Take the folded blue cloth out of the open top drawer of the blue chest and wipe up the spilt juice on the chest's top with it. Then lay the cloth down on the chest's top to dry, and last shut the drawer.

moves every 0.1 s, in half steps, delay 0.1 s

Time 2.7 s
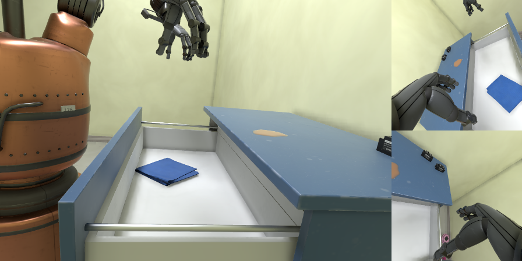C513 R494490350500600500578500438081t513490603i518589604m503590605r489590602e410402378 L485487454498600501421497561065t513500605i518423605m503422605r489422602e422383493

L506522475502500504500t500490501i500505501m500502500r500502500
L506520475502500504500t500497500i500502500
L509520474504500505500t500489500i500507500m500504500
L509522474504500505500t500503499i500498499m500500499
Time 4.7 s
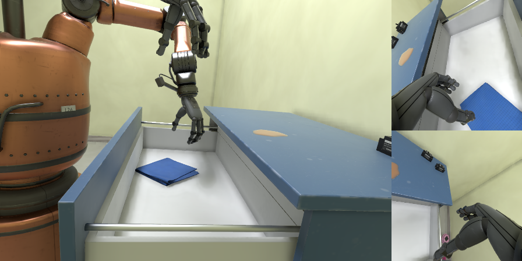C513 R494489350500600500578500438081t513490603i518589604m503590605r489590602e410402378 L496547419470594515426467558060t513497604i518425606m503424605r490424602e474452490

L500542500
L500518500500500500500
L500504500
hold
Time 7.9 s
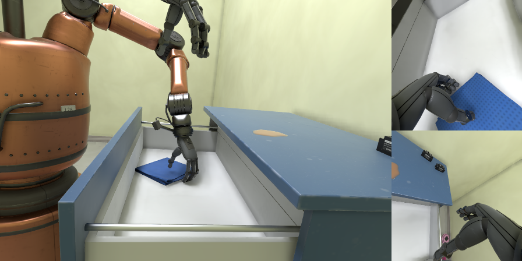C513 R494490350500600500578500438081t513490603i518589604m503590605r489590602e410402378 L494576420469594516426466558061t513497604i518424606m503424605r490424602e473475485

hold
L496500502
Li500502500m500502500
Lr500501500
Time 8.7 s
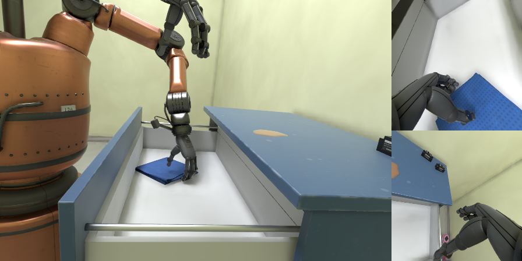C513 R494490350500600500578500438081t513490603i518589604m503590605r489590602e410402378 L493575421469594516426466558061t513497604i517424605m503424605r489424602e473473486

L494474508i500501500r500501500
L491474509500500503500
L490474510
L487476511503500502500e498484513
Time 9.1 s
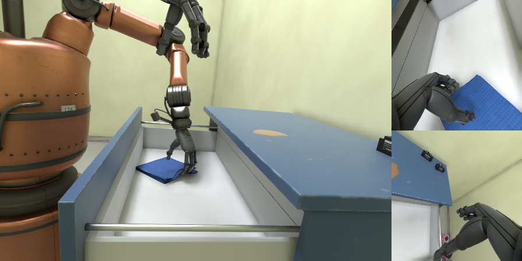C513 R494490350500600500578500438081t513490603i518589604m503590605r489590602e410402378 L492570423468593516426465558061t513497604i517424605m503424605r489424602e473470488

L486478512505500503500e493492520
L485478514504500505500e493490520
L485480514504500505500i501501500
L485484514504500505500m501502501
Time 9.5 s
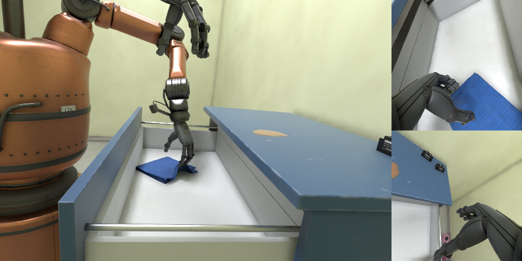C513 R494489350500600500578500438081t513490603i518589604m503590605r489590602e410402378 L489564426466592518427462557060t513497604i518425605m503424605r489424602e472466492

L486488512m501502501
L489490512502500504500
L490494510504500505500
Li499499500
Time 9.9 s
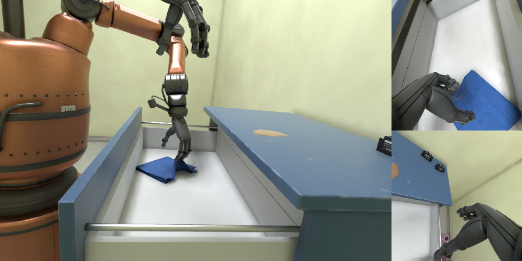C513 R494489350500600500578500438081t513490603i518589604m503590605r489590602e410402378 L487562428463591520428458556059t513497604i518425605m504426606r489424602e472463494

L499500502
Lm499498500
hold
Lt500494500i500505500m499505500r500505500
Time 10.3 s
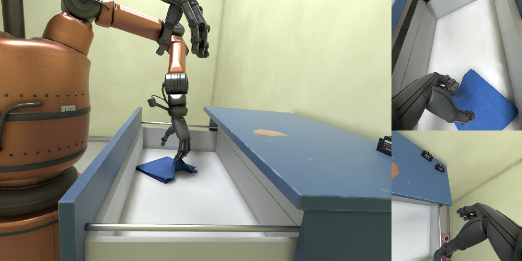C513 R494490350500600500578500438081t513490603i518589604m503590605r489590602e410402378 L487562429463590520428458556059t513497604i517424605m504426605r489424602e472463494

L502510501498502499500m500505500
L502518501497504498500t500494500i500505500m500505500r500505500
L503522500496504495500t500495500i500505500m500505500r500505500
L504524498495500494500t500495500i500505500m500505500r500505500
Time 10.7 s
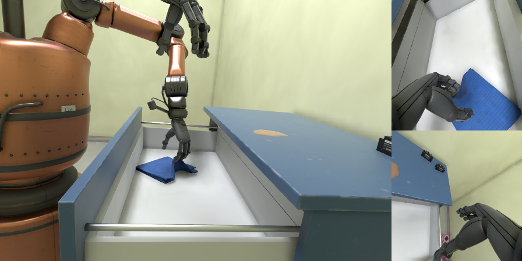C513 R494490350500600500578500438081t513490603i518589604m503590605r489590602e410402378 L487565429465592519429460558047t513491604i517430605m504432605r489430602e472465494

L503524500495500494500t500495500i500505500m500505500r500505500
L501522498493500493500t500496500i500505500m500505500r500505500
L501516498494500491500t500496500i500505500m500505500r500505500
L502512497494500491500t500496500i500505500m500505500r500505500
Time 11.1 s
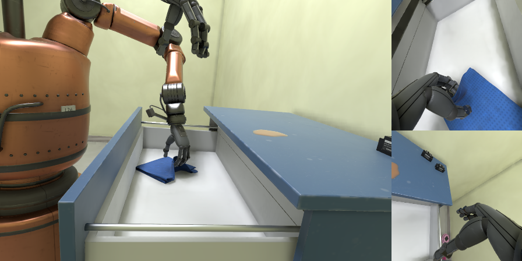C513 R494490350500600500578500438081t513490603i518589604m503590605r489590602e410402378 L488570428470594515427467560035t513485604i517437605m504438605r489437602e469471496

L502508497495500494500t500496500i500505500m500505500r500505500
L502506497495500494500t500496500i500505500m500505500r500505500
L504504498495500494500t500496500i500505500m500505500r500505500
L504502498496500495500t500496500i500505500m500505500r500505500
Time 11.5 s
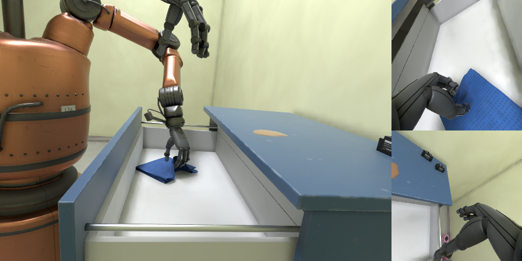C513 R494490350500600500578500438081t513490603i518589604m503590605r489590602e410402378 L489572427475596511425473561025t513481604i517443605m504444605r489443602e467474498

L504502498t500496500i500505500m500505500r500505500
L503502495t500496500i500505500m500506500r500505500
L503500495t500501500i500505500m500500499r500505500
L502500497i500505500r500505500
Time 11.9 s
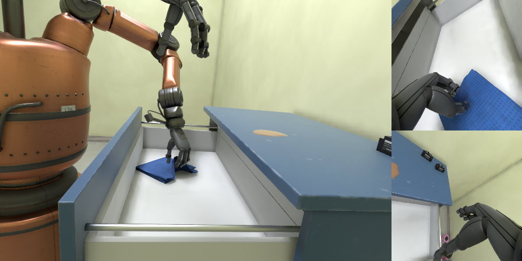C513 R494490350500600500578500438081t513490603i518589604m503590605r489590602e410402378 L490572427476596511425474561019t513480605i517448606m504448606r489449602e467475497

Lt500492499i500503499m500504499r500506500
L500500500t502476493i500509496m500508498r500504500
Lt504464485i499516493m500512496r501505498
Lt505462482i499519491m500511495r501508497
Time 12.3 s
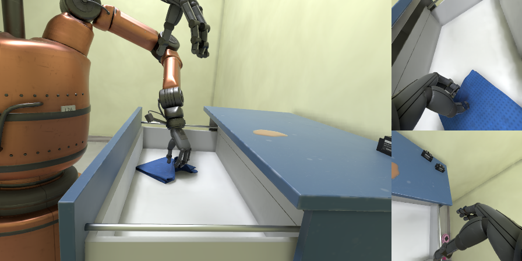C513 R494490350500600500578500438081t513490603i518589604m503590605r489590602e410402378 L490572426476596511425474561015t513478604i517450605m503450605r489451603e467475497

L500498500m501512494
L498482499i499520491
L498462499t503464482r501508497
L499444502
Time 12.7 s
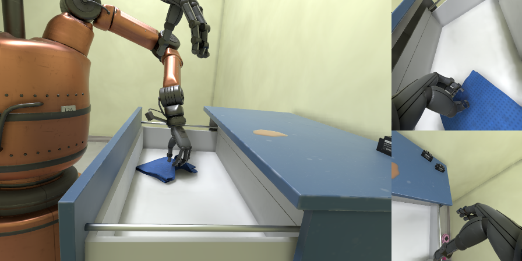C513 R494490350500600500578500438081t513490603i518589604m503590605r489590602e410402378 L490569426476596511425474561014t514477605i521451605m504450605r489451603e468474497

L499434502
L499426502498498496500
L500418500497498493500
L497408500494498491500e486444530
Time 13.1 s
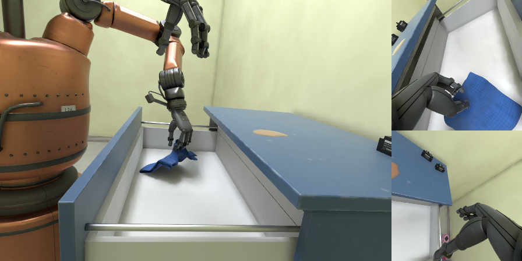C513 R494490350500600500578500438081t513490603i518589604m503590605r489590602e410402378 L490552426478597509424477561014t514477604i521450605m504451605r489451603e468460502

L497400500493498490500e482440532
L499398502492498487500e479434529
L498398503492498487500e476428527
L498398503492498487500e473430520
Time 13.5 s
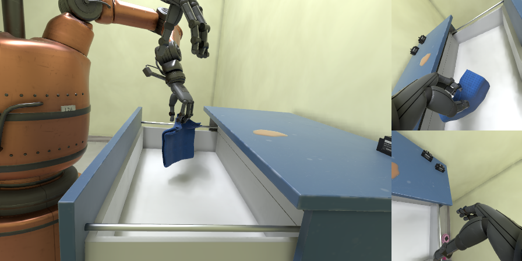C513 R494490350500600500578500438081t513490603i518589604m503590605r489590602e410402378 L490530427487599503421488560014t514477604i521450605m504451605r489451603e463445508

L500398500492498487500e472428515
L507400497493498485500i496520490r501509496e471428513
L517402493492498484500e471436509
L533410484490498483500e480450500
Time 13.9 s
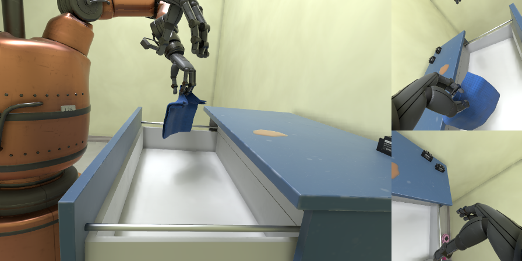C513 R494490350500600500578500438081t513490603i518589604m503590605r489590602e410402378 L492508426499600497420501559014t515477604i516449605m504451605r489454602e457430511

L552422476490498483500e494468491
L571444470490496483500
L582462465490496483500t499465483r501504498
R500498500 L588478462490498483500
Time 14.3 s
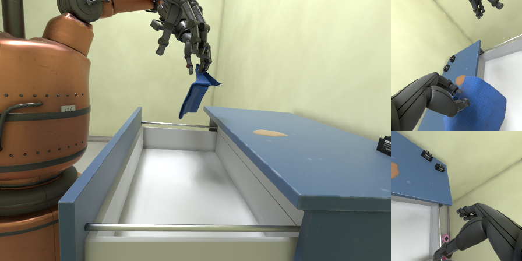C513 R494490350500600500578500438081t513490603i518589604m503590605r489590602e410402378 L507495419512599490419515557013t517476604i514449605m504451605r489456601e459427508

L590490461492498484500e540544472
L586496463493498485500t497465483
L579496465492496487500
L559496473493498490500
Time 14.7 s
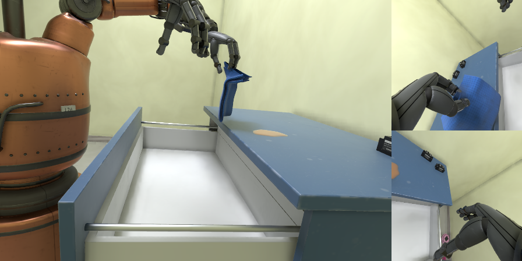C513 R494489350500600500578500438081t513490603i518589604m503590605r489590602e410402378 L524493412521597485420526555013t517476604i514449605m504451605r490455602e465434503

L537496482496500492500
L517496493t496466483i502522490m500511495
L506498499
hold
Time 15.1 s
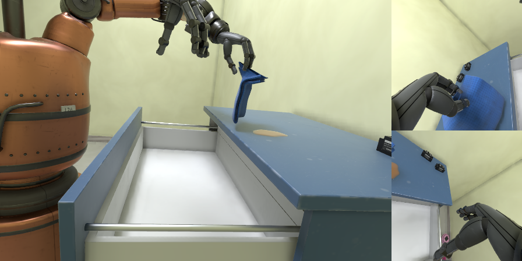C513 R494489350500600500578500438081t513490603i518589604m503590605r489590602e410402378 L532493408525595483421531554014t515476604i517449605m503451605r490454602e469437498

hold
L507510493496498495500
L520524485492498487500t498465483i498521490m502512494
L535538478488500482500
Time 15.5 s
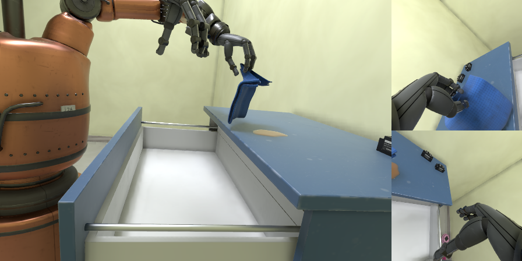C513 R494489350500600500578500438081t513490603i518589604m503590605r489590602e410402378 L534495406530593480423536552014t513477604i518450605m502451605r489452603e470444498

L544546473487500481500
L545554468489500487500e517574466
L543554467495500494500e520540455
L542552469e520524451
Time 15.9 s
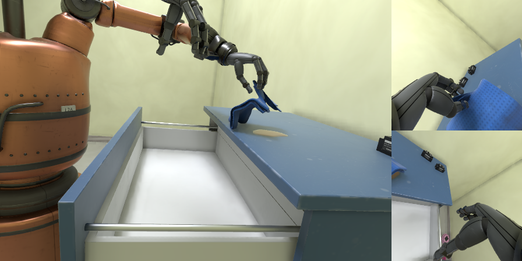C513 R494489350500600500578500438081t513490603i518589604m503590605r489590602e410402378 L544506400539588474427547549014t512477604i519450605m504451605r489451603e474459491

L543552471
L544552470
L545546468
L544536465
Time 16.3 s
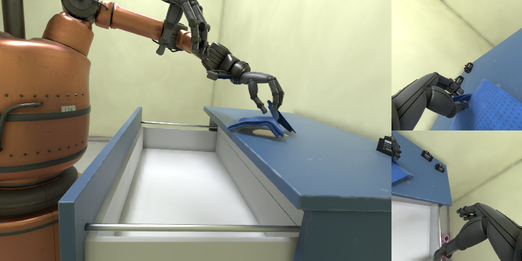C513 R494489350500600500578500438081t513490603i518589604m503590605r489590602e410402378 L554518393539588473427547549014t512477604i519450605m504451605r489451603e477466479

L543522464
L530510475
L511504491
L488498516
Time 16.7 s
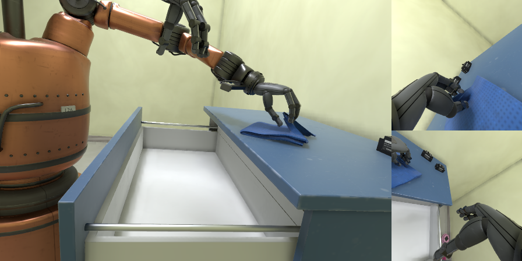C513 R494489350500600500578500438081t513490603i518589604m503590605r489590602e410402378 L561521387539588473427547549014t512477604i519450605m504451605r489451603e479468470

L471498533
L474498533
L488498521
L516500502t501464483i498519491r501509496
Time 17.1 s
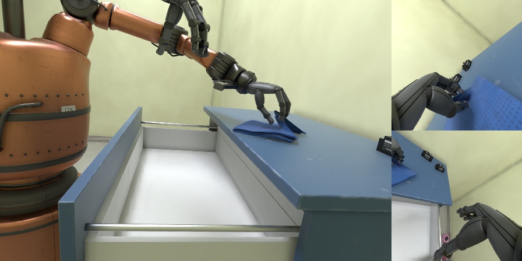C513 R494489350500600500578500438081t513490603i518589604m503590605r489590602e410402378 L556521393539588473427547549014t512477604i519450605m504451605r489451603e477468478

L540500492502500501500
L541500505504498508500
L533498529508494513500e509454477
L521496557510492517500e506448499
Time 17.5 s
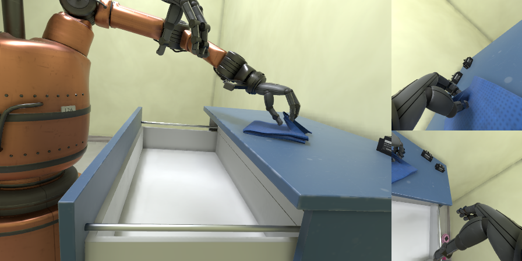C513 R494489350500600500578500438081t513490603i518589604m503590605r489590602e410402378 L564521396535591477424542549014t513477604i514450605m503451605r489453602e480462471

L508498575510490520500e502440514
L502500583511490523500e499440519
Re502498501 L502496583513490524500e497446515
L502496583514488522500e494464518
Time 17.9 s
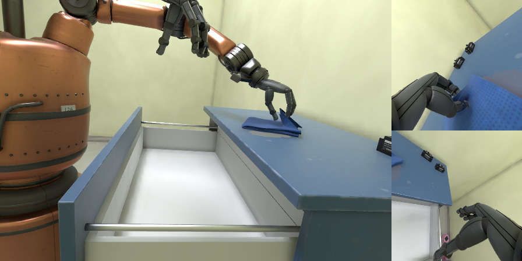C513 R494489350500600500578500438081t513490603i518589604m503590605r489590602e410402378 L565521413521597487415525546014t513477604i514450605m503451605r489453602e480450474

L501498582512488521500e495492528
L502498583511490523500t499465483m501513493e493514534
L503498578511492523500e492526531
L500500562509494519500
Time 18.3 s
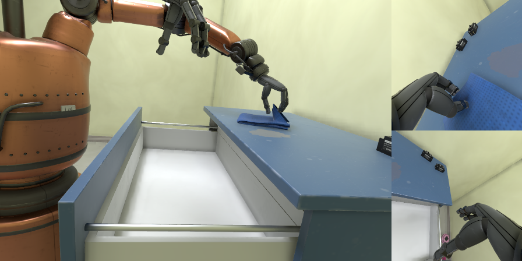C513 R494489350500600500578500438081t513490603i518589604m503590605r489590602e410402378 L566521430508600496409509541014t513477604i514450605m504451605r489453602e478450479

L500498544506494512500
L499498522
L500500507
L500500500
